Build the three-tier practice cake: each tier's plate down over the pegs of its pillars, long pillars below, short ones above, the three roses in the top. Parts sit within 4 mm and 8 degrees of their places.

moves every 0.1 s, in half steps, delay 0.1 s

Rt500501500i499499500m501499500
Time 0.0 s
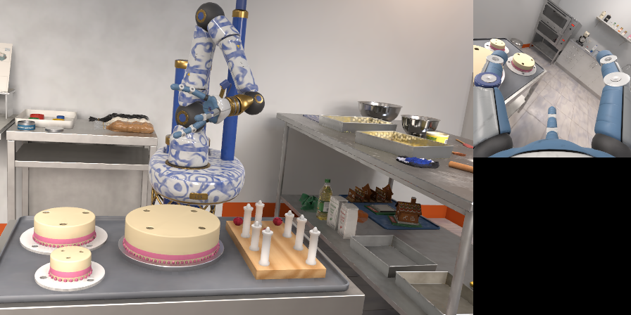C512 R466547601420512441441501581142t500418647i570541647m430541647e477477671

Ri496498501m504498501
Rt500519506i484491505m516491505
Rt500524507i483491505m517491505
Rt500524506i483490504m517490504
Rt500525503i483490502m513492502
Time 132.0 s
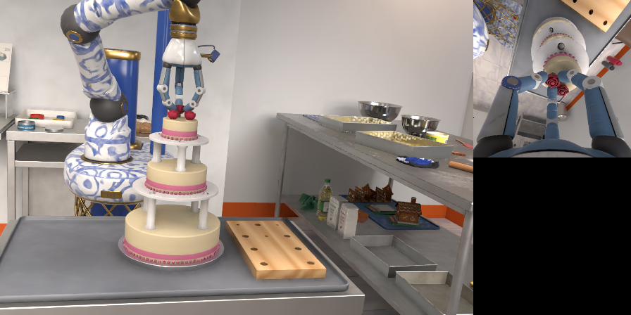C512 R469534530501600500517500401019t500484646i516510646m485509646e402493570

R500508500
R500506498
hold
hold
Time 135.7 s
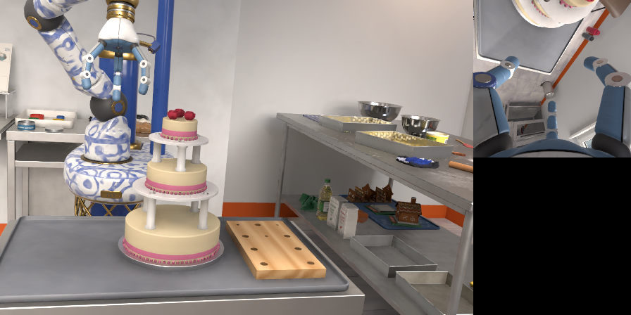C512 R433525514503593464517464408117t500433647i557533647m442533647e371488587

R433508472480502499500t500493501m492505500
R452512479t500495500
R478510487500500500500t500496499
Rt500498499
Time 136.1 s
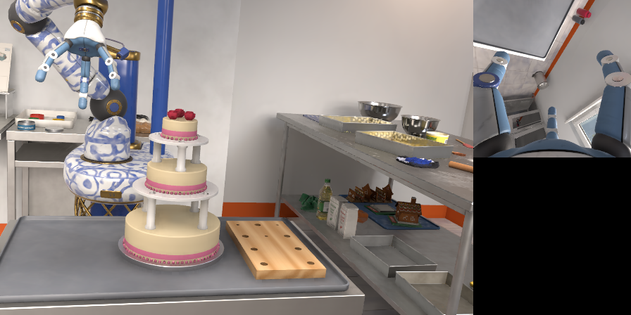C512 R417527507504587451516451415142t500419647i571541646m429541646e359492594

hold
hold
hold
hold
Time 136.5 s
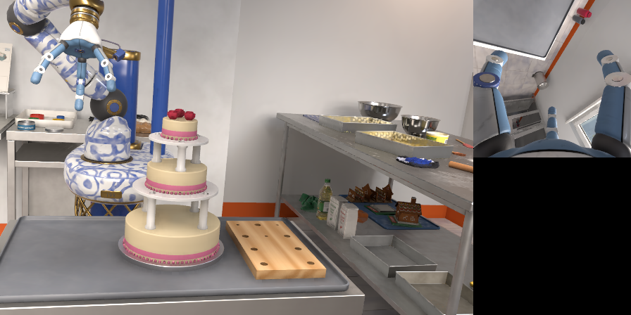C512 R417527507504587451516451415142t500418646i571541646m429541647e359492594

hold
hold
hold
hold
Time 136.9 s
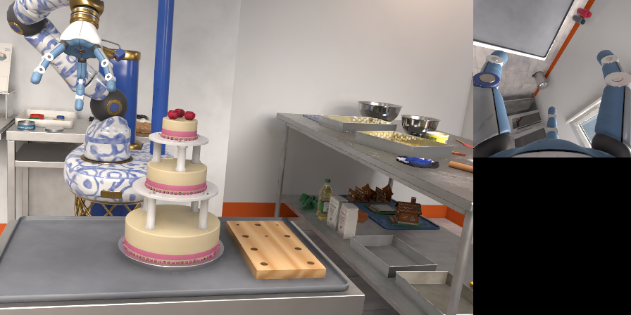C512 R417527507504587451516451415142t500418646i571541646m429541647e359492594

hold
hold
hold
hold
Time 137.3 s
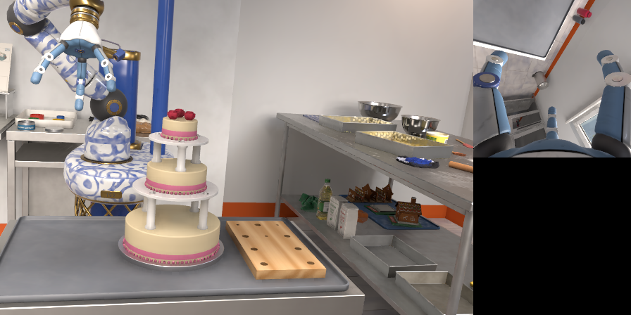C512 R417527507504587451516451415142t500418646i571541646m429541647e359492594

done
